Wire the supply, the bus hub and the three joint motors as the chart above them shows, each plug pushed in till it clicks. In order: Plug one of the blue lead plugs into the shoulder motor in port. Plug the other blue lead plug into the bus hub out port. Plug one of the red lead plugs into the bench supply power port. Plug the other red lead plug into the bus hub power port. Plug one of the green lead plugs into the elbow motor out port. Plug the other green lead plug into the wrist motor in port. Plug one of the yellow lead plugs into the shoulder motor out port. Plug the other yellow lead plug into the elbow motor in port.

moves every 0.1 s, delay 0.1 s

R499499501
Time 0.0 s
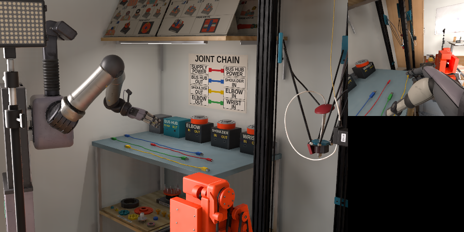C509 R477582730566557549561497420081t513490603i518589604m503590605r489590602e442518668

Rm500499500
Ri498500500m500484499r500491501
Ri496500500m500463488r500464495
Ri496500500m501452468r502446473
Ri497500500m502463463r502456456
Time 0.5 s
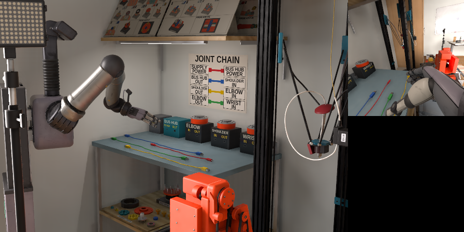C509 R477582730566557549561497420069t513490603i514589604m504553594r489555597e442518668

Rm502483472r502479460
hold
Rm500499494
Rm500500496r500500497
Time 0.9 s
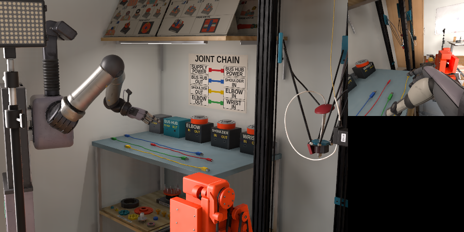C509 R477582730566557549561497420061t513489603i513589604m505536565r491534557e442518668

B504502505
B514506517
R501501502 B528511533
B540517547
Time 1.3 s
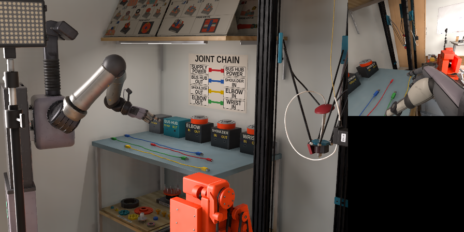C509 R479582739564556552565497424061t513489603i513589604m505537563r491534556e449518677

B548522557
B552524563
B552524564
B549523559
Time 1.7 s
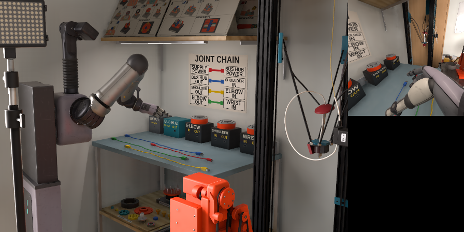C509 R486583780553557563578497437061t513489603i513589604m505537563r491534556e467518711

B542519551
B532514538
B518508523
hold
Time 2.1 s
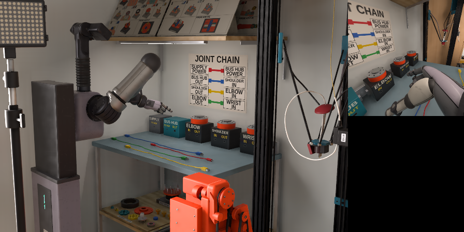C509 R486583807545557569585497447061t513489603i513589604m505537563r491534556e475518735

hold
hold
hold
hold
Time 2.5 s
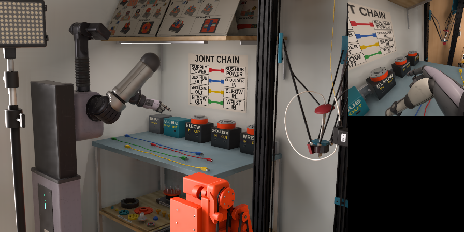C509 R485582805545557569585497447061t513489603i513589604m505537563r491534556e475518735

hold
hold
R502503495500506501500t500502501i500498501
R507507492500513502500t500511501i500490501
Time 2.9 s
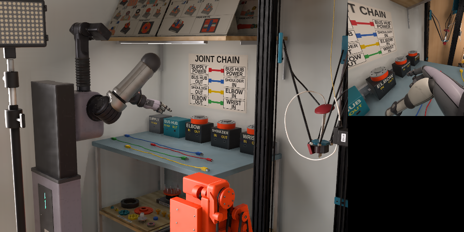C509 R486583805546557568584498445060t513490603i513589604m505537563r491534556e475518736

R512512487500521504500t500512501i500489501
R516514483500526505500t500511501i500488501
R518517480500530506500i500488500
R519518479500531506500t500505499i500488500e502509515
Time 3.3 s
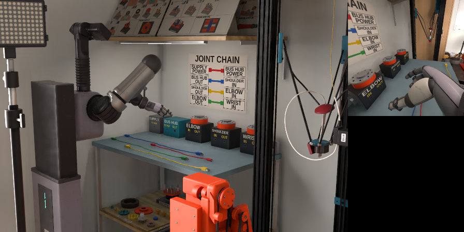C509 R492588799560560553565502424040t513503605i513574606m505537563r491534556e476521740

R520518479500532506500t500508499i500489499e499506515
R521517479500533506500t500509500i500490500e500507513
R521517479500533506500t500509500i500495500e499506513
R521518479500532506500t500510500i500496500e502509512
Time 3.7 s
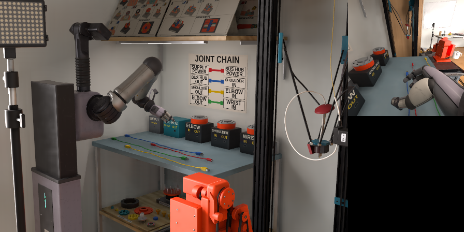C509 R499594791571565527530506405025t513511605i513561605m505537563r491534556e476524745

R521518480500532506500t500504499i500495499
R521517479500532506500t501516496i502481495m500500498r500500498
R522518479500532506500t500501500i499500500m499500500r501500500e508515507
R523518479500532506500t501513498i501491498m500500499r500500499e507515507
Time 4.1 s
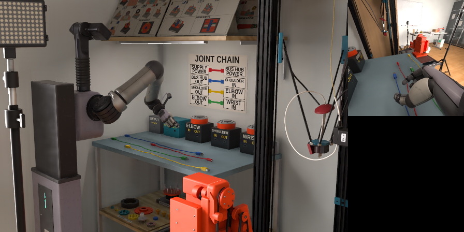C509 R507601783571570498491506401007t513523603i514549603m505536561r492534555e479529748

R523517479500532506500t499496501i498510502m500500501r500500501
R522517479500532506500t499497501i499507501
R523518478500532506500
R523518478500532505500e512524504
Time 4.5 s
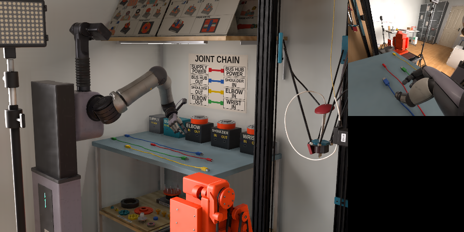C509 R515607775560575472454504412015t513520604i513559605m505536562r492534555e483536749

R521516480500529505500e510523504
R518513483500525504500
R514510487501520503500
R511507489500515502500
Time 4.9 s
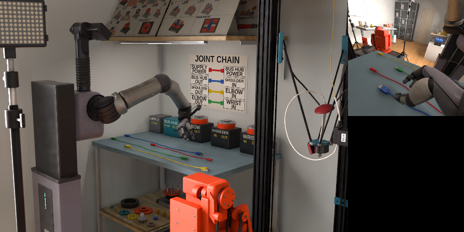C509 R522613768543578456428501431016t512519605i513560605m505536562r492534555e487544750

R506504493500509501500
hold
hold
hold
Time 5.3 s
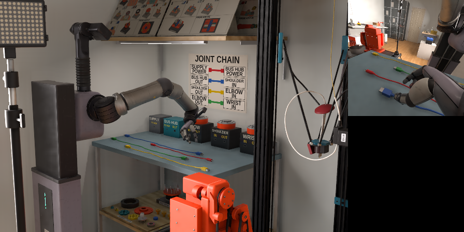C509 R524614766539579452422500437016t512519605i513560605m505536562r492534555e488547750

R499499500500500500500
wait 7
R497498501
hold
hold
hold
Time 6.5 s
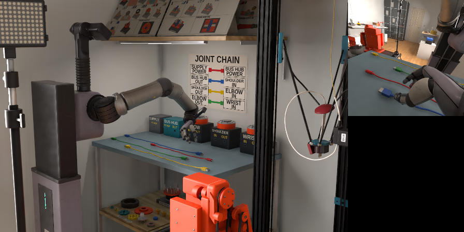C509 R523614766539579452422500437016t512519605i513560605m505536562r492534555e488547750

R499499500
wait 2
R503506494500498500500
R506512488500496500500
R509518484500494500500
R510519483500494500500
